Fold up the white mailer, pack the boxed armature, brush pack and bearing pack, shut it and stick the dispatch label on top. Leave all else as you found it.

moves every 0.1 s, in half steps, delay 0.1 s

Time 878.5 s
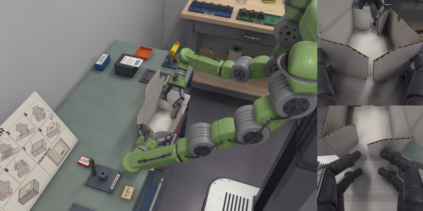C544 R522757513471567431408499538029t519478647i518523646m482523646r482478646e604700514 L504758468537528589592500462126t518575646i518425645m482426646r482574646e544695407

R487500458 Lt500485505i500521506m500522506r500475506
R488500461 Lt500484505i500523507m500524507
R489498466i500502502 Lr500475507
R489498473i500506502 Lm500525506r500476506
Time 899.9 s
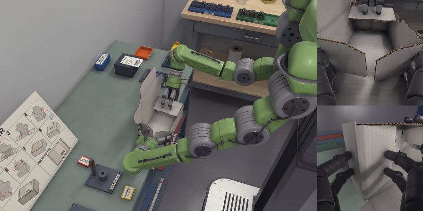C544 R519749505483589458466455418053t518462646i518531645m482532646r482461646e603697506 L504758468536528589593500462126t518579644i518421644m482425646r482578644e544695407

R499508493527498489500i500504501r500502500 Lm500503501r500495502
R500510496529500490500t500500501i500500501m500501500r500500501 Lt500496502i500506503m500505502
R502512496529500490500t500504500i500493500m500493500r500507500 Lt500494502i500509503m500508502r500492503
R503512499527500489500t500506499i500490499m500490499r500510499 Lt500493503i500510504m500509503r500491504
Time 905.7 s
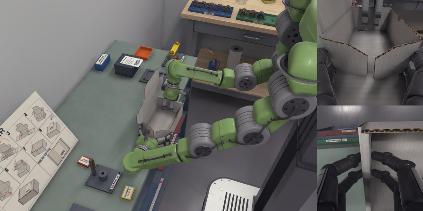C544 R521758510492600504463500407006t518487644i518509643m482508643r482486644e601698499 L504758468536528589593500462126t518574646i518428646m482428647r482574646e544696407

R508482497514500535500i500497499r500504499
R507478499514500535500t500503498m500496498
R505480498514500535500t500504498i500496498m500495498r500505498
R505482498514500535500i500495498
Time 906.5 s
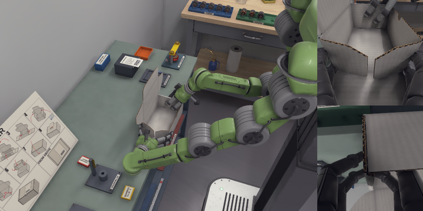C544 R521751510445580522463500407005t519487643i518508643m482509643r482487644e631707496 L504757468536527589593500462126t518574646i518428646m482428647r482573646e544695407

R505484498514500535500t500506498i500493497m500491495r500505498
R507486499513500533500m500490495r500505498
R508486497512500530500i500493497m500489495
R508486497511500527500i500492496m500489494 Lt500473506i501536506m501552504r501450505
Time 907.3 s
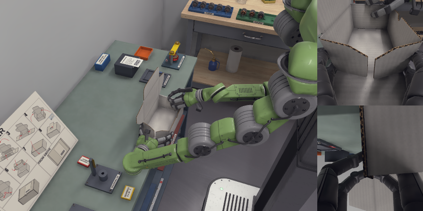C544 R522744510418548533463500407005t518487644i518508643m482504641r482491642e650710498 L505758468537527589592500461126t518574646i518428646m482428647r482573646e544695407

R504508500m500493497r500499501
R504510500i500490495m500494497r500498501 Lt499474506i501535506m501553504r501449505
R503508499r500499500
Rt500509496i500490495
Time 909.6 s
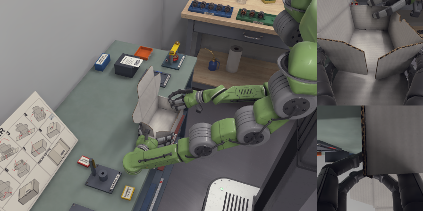C544 R522746510418548533463500407003t518488643i518508643m482505641r482489643e650710498 L504758468536529589593500462126t518579643i518421644m482425645r482579644e544695407

Lt500487505i500520507m500517506r500482506
Rt500513493i500484492m500503502 Lt500492503i500511504m500510503r500489504
Lt500496501i500502500m500506502r500494502
Rt500496502i500503502m500512506r500498503 Lt500499501i500498499m500503501r500498501
Rt500493504i500507504 Lt500499500i500497499m500502500r500499500
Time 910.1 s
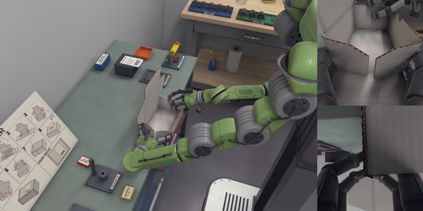C544 R522746510418548533463500407004t519488643i518508643m482505641r482489643e650710498 L504758468536529589592500462126t518577645i518427646m482427647r482576645e544695407

Rt500493503m500509504r500499503 Lt500499500i500497499m500501500r500501500
Ri500504502m500503501r500502501 Lt500499500r500501499
R502500501502500501500r500504500 Lt500501500m500501500
Rr500505500 Lm500500501
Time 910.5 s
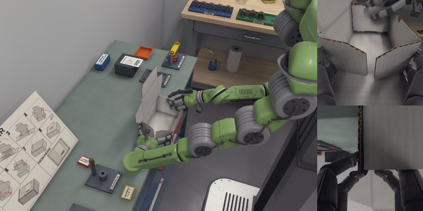C544 R522746510418548533463500407019t519481646i518516647m482516646r482487647e650710498 L504758468536529589593500462126t518578644i518422644m482426646r482578644e544695407

Rr500505500 Lr500501500
Rr500505500 Lm500499500
Ri500498499m500499500r500501500
Rt500511496i500482493m500484494r500515492 Li501502501
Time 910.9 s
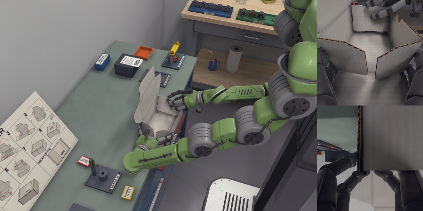C544 R522746510418547533463500407020t519481646i518517647m482516646r482492647e650710498 L504758468536529589593500462126t518580644i518421644m482425646r482579644e544695407

R503500499t500523490i500466482m500468483r500530480 Li501502501
Rt500529484i500457471m500461473r500540469 Li501502501
Ri500467478m500466476r500535473
Rt500522489i500472483m500470482r500531479 Li501502501
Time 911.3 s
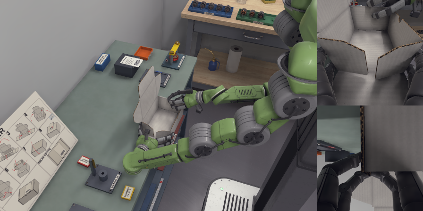C544 R522746510418547533463501407002t519488644i518506643m482507643r482498643e650710498 L504758468536529589593500462126t518580643i518421644m482424646r482580644e544695407

Rt500515494i500481490m500478489r500523487
Rt500510497i500488495m500485494r500516492 Lm500501500r500498501
Rt500513494i500483491m500480490r500520488 Lt500497501i501504501r500497501
Rt500517492i500478488m500476487r500524485 Li501505502m500502501
Rt500518491i500476487m500474485r500526483 Li501505502r500497501
R501498503494502495500i500478488m500475486r500525484 Li501504502m500502501
R502498505484506483500t500516492i500480489m500477488r500523486 Lt500496502i501506503m500503501r500495502
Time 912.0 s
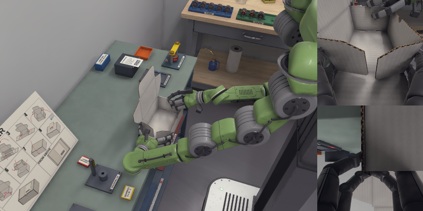C544 R522746510418548533463500407003t519488645i518507644m482508644r482498644e650710498 L504758468536529589593500462126t518579643i518421644m482426646r482579644e544695407

R502498505478510476500t500515493i500481490m500478489r500522487 Li501506503
R500500504479510474500t500517492i500479488m500476487r500523486 Lt500497501i501505502m500501500r500496501
R498504504481508475500t500519490i500476486m500473484r500524485 Lt500498501i501504502r501497501
R496506503483506474500t500520489i500473484m500469481r500525484 Lt500499501i501503502m500499500r501499501
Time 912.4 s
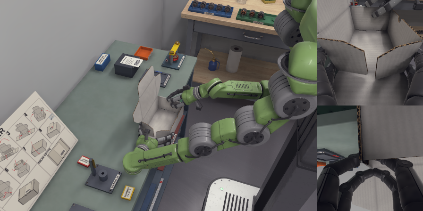C544 R522746511428562530457494410003t519488645i518508645m482510646r482501642e645709497 L504758468536529589593499462126t518579644i518421644m482426646r482578644e544695407

R496508503484502473500i500474484r500523486 Li501502501
R496510503484500468500t500519490m500469482r500522488 Li501502501
R496514503486500465500i500474485r500521489 Lt500499500i501503501r500499500
R494518504486500465500 Li501503501
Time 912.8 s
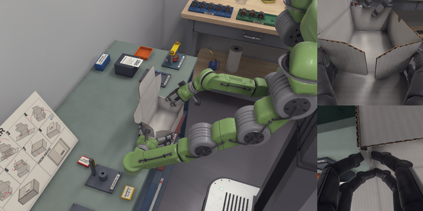C544 R522746511442579523454492412003t519488645i518508645m482512646r482503640e632707496 L504758468536529589593500462126t518579644i518420644m482425646r482578644e544695407

R494522504486500465500t500519490i500473483 Li501503501m500499500r501500500
R496526505488502465500
R496528503490502471500 Lr500501500
R499528502493500481500
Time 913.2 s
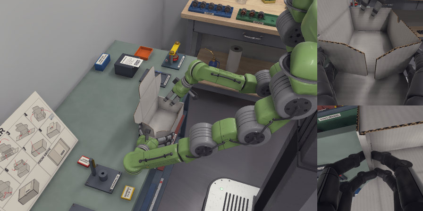C544 R521746511457589517452494412003t519488645i518508645m482514647r482506637e623704496 L505758468536529589593500462126t518578644i518420643m482424646r482579644e544695407

Rt500518491r500516495 Lm500500499
Li500502501
R502524501499500493500
Lt500498501i500504502m500502501r500498501
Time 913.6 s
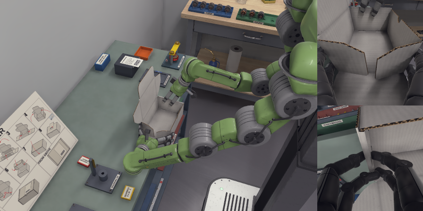C544 R521747511463592514452494412003t518488645i518507645m482516648r482511635e619703497 L504758468536529589593500462126t518579644i518420643m482424645r482579644e544695407

Lt500495502i500509503m500506502r500494502
Lt500494502i500511504m500508503r500492503
R502528501497500492500 Lt500496502i500508504m500505502r500494502
R500530500497500488500 Lt500498501i500503502m500503501r500497501
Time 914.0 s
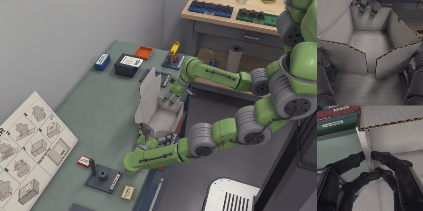C544 R521747511464592514452495412003t518488645i518507645m482517649r482511635e618703497 L504758468536529589593500462126t518577644i518423644m482427646r482577644e544695407

R500534500495500487500 Lt500499501i500500501m500501501r500498501
R502536501496500489500 Lt500499500i500501500m500501500r500500501
R502536501r500509498 Lt501500500i500501500m500501500r500501500
Li500501500m500500499
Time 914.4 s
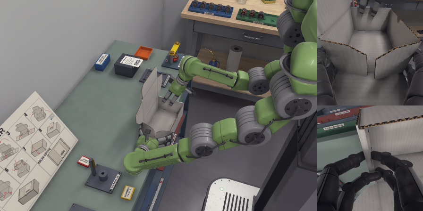C544 R520747511468594512452495412003t518488645i518507645m482517648r482513634e615702497 L505758468536529589593500462126t518577645i518422645m482426646r482577645e544695407

hold
hold
R500538500502502486500 Lt499500500i500501500r500501499
R500540500505502480500 Lm500500501
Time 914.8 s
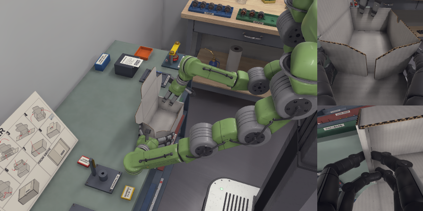C544 R520747511469594512452495412003t518488645i518507644m482517648r482513633e615702497 L505757468536529589593500462126t519578644i518422644m482425645r482578644e544695407

R498542499508500479500 Li500502501m500499500
R498542499508500477500
R500544500506502478500 Lt500498501i500504502m500502501r500498501
R500546500504502482500 Lt501500500i500502501m500498499r500499501
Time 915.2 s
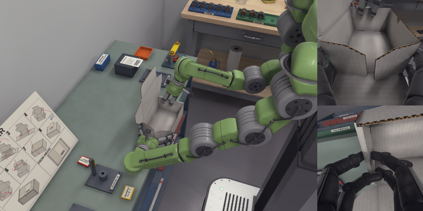C544 R520747511480596518451507413003t518487645i518506644m482517648r482515631e607699497 L505757468536529589593500462126t518578644i518421644m482424645r482579644e544695407

R502544501502502486500i500475485m500463479r500505501
Li500502501
R504544502497500492500 Li500502502m500499500
Li500503502
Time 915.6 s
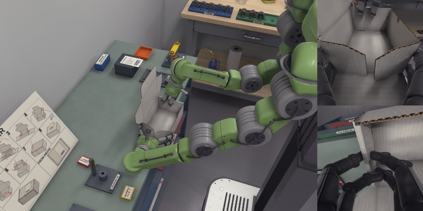C544 R520748511484597521451511414003t518487645i518506644m482517648r482516630e605698497 L505757468536529589593500462126t519578644i518421644m482422644r482578644e544695407

hold
R496502503500500500500
Li500504502
Li500504502
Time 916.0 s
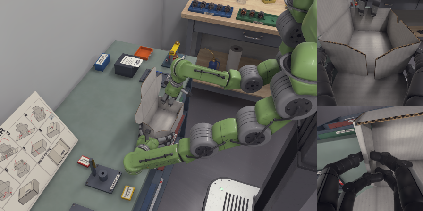C544 R520747511484597520451510413003t518487646i518506644m482516648r482516630e606699497 L504758468536529589593500462126t519578644i518421644m482422644r482578644e544695407

Lt499499501
Li500505502r500499500
R507512499499502497500 Lt499498501
R511532501499502493500 L506502501i500506502
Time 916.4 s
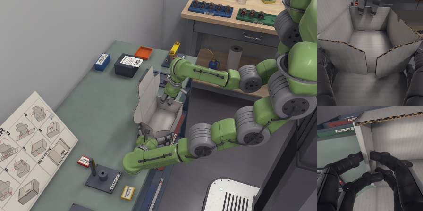C544 R519747511483596520451510413003t518487646i518506644m482517648r482516630e606698497 L504758468536529589593500462126t518579644i518421644m482422645r482578644e545696407

R515548501498504490500 L505504503499500502500r500499501
R515548501498504490500 L505504503
Rr500503504
Lt501499500i500506503
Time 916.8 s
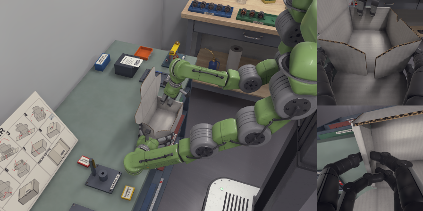C544 R519748511485597521450511414003t518486646i518506644m482517648r482517629e604698497 L505758468536529589593500463126t518577645i518421644m482422645r482578645e545696407

hold
hold
R514540502 L501498503t500501500i500505502r500501499
R514536502 Lt500507496i500499498m500494496r500506496
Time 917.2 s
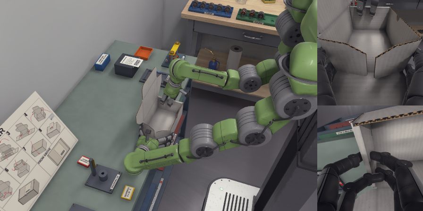C544 R519748511486597521450511414003t518487646i518506644m482517648r482517629e604698497 L505758468535529589593501463126t519577645i518422644m482422645r482577645e545696407

R515532501 L501498503t500514491i500491493m500489492r500512492
R515530501 L502498501t500517488i500482488m500484489r500517489
L501496498t500517486i500476485m500481487r500520487
L500496496i500483489m500485490
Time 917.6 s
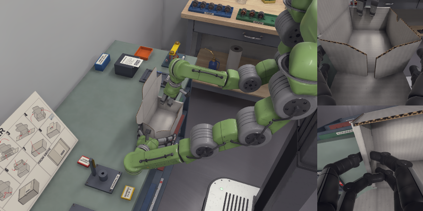C544 R519748511486597520450511414003t518487646i518506644m482517648r482518629e604698497 L505758468536529589593500462126t519590636i518415639m482412638r482588638e546696407

L498494486i500491494
L496492476i500497498
L495492469
L493490463499502502500m500499499
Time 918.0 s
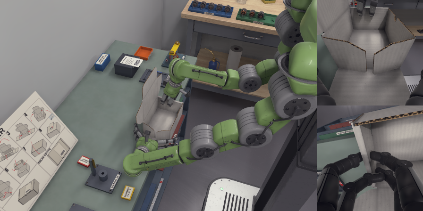C544 R519748511486597520450511414003t518487646i518506644m482517648r482517629e604698497 L504757465536529589593500463126t519600627i518398629m482399629r482602629e545696406

L492486456497508507500
L491482449495516515500
L490476438490524526500
L489472426486532538500
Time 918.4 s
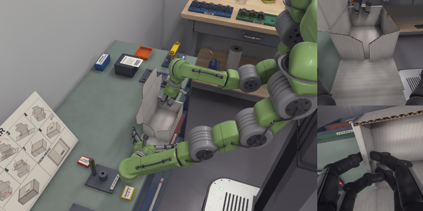C544 R519748511486597520450511414003t518487646i518506644m482517648r482517629e604698497 L502754453540535585589507455126t519600627i518397628m482399630r482602629e543692401

L491472421484540543500
L492476419483544545500
L496482420484546548500
L498488424483546550500
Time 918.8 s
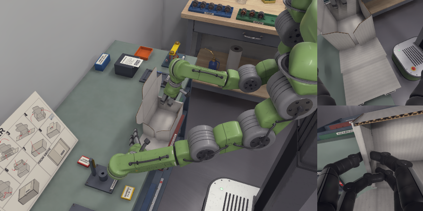C544 R519748511486597520450511414003t518487646i518506644m482517648r482517629e604698497 L499749435546558567567527431126t519600627i518397628m482399630r482602629e544688398

Re502508501 L504492427480548551500e535494501
L507492430480548552500
L506494432481548553500
L504500431482548551500
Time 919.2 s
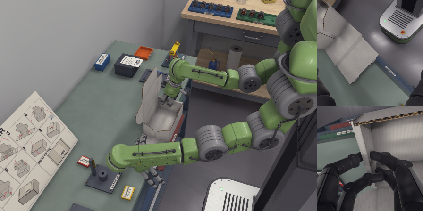C544 R519748511486597520450511414003t518487646i518506644m482517648r482517629e604698497 L499748420540580545532534412126t519600627i518397628m482399630r482602629e551688398

L498518426482544547500
R513530502 L495542422485540541500
L494572429486536538500
L493590439487530536500
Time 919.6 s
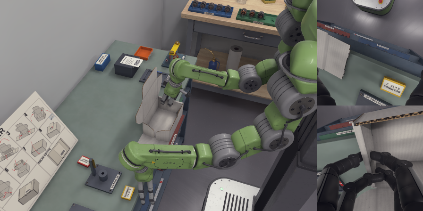C544 R519748511486597520450511414003t518487646i518506644m482517648r482517629e604698497 L498755401517596524486526405126t519600627i518397628m482399630r482602629e564704397

L497580465490520526500
L501560489493510514500
L502546501
L501538503
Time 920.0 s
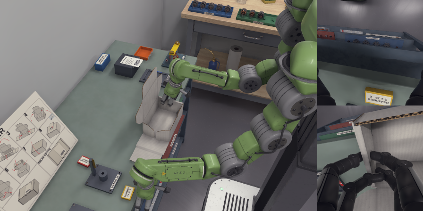C544 R519748511486597520450511414003t518487646i518506644m482517648r482517629e604698497 L497769394506598518471518406126t519600627i518397628m482399630r482602629e569709397

L501530503
L501522503
L501512503
hold
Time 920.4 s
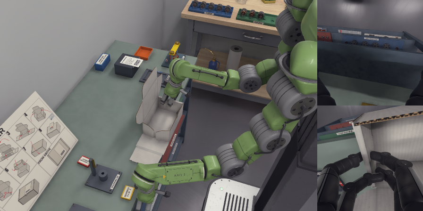C544 R519748511486597520450511414003t518487646i518506644m482517648r482517629e604698497 L497776394505598517471518406126t519600627i518397628m482399630r482602629e570710397

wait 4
L501498503
hold
hold
hold
L504500529
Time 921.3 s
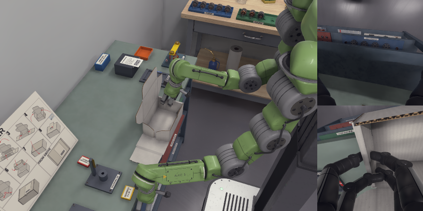C544 R519748511486597520450511414003t518487646i518506644m482517648r482517629e604698497 L497777394505598517471517406126t519600627i518397628m482399630r482602629e570711397

L510498553
L513492553
L514482540
L510462527500502500500m500498499
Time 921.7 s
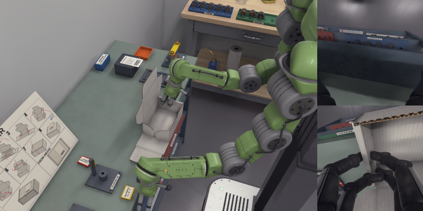C544 R519748511486597520450511414003t518487646i518506644m482517648r482517629e604698497 L499776403505599516471517406126t519600627i518397628m482399630r482602629e573711400

L506444516m500498498
L505426518
L506418525501502498500m500499499
L510418536501504498500m500498498
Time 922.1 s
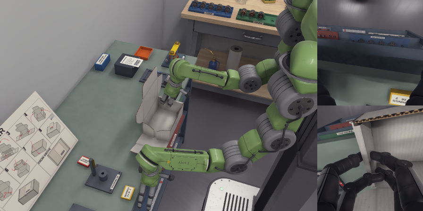C544 R520748511486597520450511414003t518487646i518506644m482517648r482517629e604698497 L501762407504599516470517406126t519600627i518397628m482399630r482602629e574709401

L513424544501504498500m500497498
L514436549501504498500
L513452546501506498500m500496497
L507472532
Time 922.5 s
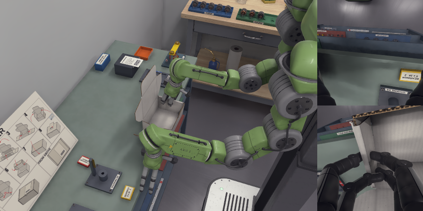C544 R520748511486597520450511414003t518487646i518506644m482517648r482517629e604698497 L504747416505599516467516407126t519600627i518397628m482398629r482602629e575705404

Lm500497497
L490520484501502498500
L479546457501504498500m500497497
L471558444496504503500
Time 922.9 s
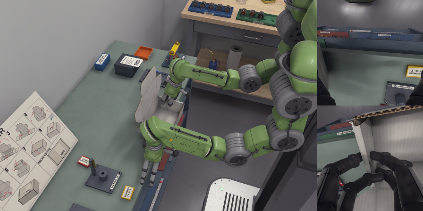C544 R520748511486597520450511414003t518487646i518506644m482517648r482517629e604698497 L503748416506599516465517408126t519600627i518397628m482397628r482602629e573706403

L466556446491502505500
L452540466488500506500
L438520491488500506500m500501500
R512530503498500495500 L434506513m500501501
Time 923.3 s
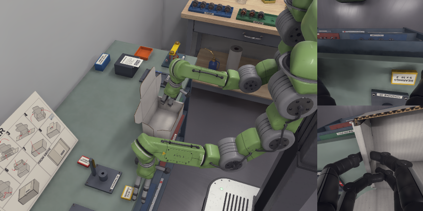C544 R520748511486597520450511414003t518487646i518506644m482517648r482517629e604698497 L496758407505599511464512408126t519600627i518397628m482397628r482602629e569707402

L440498525
L464486529502500501500
L491474533507500499500t500497503i500503502m500503502r500497502
L511454543510500498500t500497502
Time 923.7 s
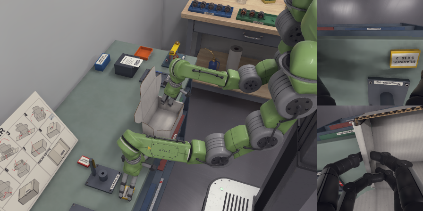C544 R520748511486597520451511414003t518487646i518506644m482517648r482517629e605698497 L484758410504599509463510408126t519600627i518398629m482397628r482602629e558703403

L519438553511500496500t500494505i500509507m500509507r500491507
L523436564512500494500t500489507i500517511m500517511r500483511
L527444570514500493500t500488507i500518511m500518511r500482511
L527456570514500493500t500486508i500521510m500521510r500479510
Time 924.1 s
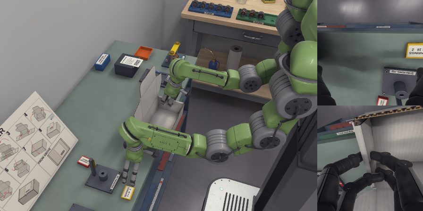C544 R520748511486597520450511414003t518487646i518506644m482517648r482517629e604698497 L488745423507598518464519409126t519591634i518411638m482411638r482589638e559699406

L526466566514500493500t500484509i500522507m500522507r500478507
L525478565514500493500t500484509i500521506m500521506r500478506
L524486562514500493500t500487506i500517504m500518504r500482504
L526494566514500493500t500496502i500504502m500504502r500495502
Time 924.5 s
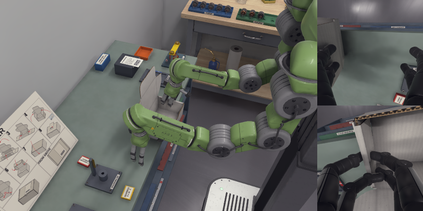C544 R520748511486597520450511414003t518487646i518506644m482517648r482517629e604698497 L493738437510595528465530411118t519572645i518437648m482437648r482563647e561697409

L526500566513500495500t500504500i500491499m500491499r500509499
L523506555514500493500t500510498i500481496m500481496r500518496
L516508541517500492500t500501500i500489497m500490497r500509498
L512510535519500493500t500501501i500491498m500491498r500506499
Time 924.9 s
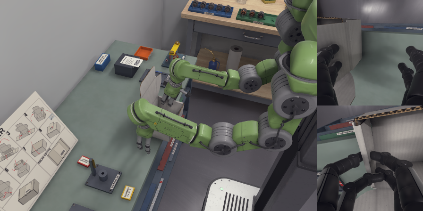C544 R520748511486597520450511414003t518487646i518506644m482517648r482517629e604698497 L498738449514592536466539414125t519574646i518433648m482432648r482569647e563697410

L511510532519500493500t500495501i500498499m500501500r500498501
L513512533517500492500
L513516533516500494500t500495500i500501499m500504500r500496500
L513516533516500494500t500496500i500504500m500505500r500495500
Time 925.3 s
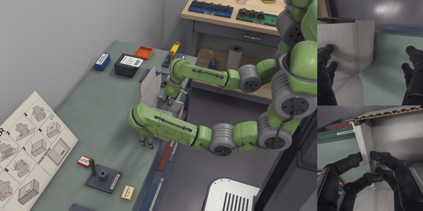C544 R520748511486597520450511414003t518487646i518506644m482517648r482517629e604698497 L501741457520585550469553421125t519570647i518429647m482429647r482571647e563700410

L513516533513500495500t500498501i500504501m500505501r500496501
L513516533512500494500t500491502i500515503m500515503r500486503
L513516533512500494500t500487503i500519504m500520504r500481504
L513518533512500497500t500482502i500527503m500527503r500473503
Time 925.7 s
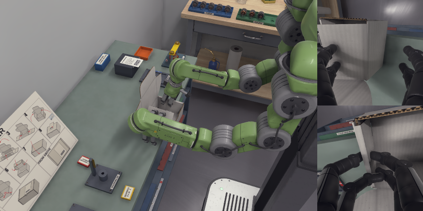C544 R520748511486597520451511414003t518487646i518506644m482517648r482517629e604698497 L504744464523578558472563428109t519563648i518438648m482439648r482561649e564701411

L513516533510500498500t500487501i500521501m500521501r500481501
L513508533500498500500t500488499i500519499m500518499r500483499
L511502532489498504500t500488498i500517497m500517497r500485497
L509498524491500505500t500486497i500518494m500518494r500480494
